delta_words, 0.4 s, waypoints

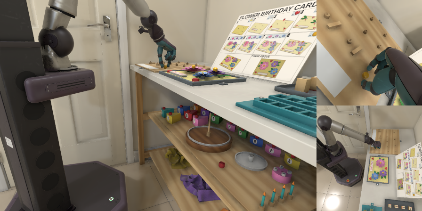R 37 93 967, 0 100 0, 76 0 65, 15, tips 15 26 125, 15 68 126, 6 43 75, -10 40 66, -21 40 60. Base. Camera 901, 0 31 95, 100 0 0

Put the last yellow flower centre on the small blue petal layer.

R left 1 down 1 close 5t500506500i500495500m500501500r500500500l500500500 B500500500
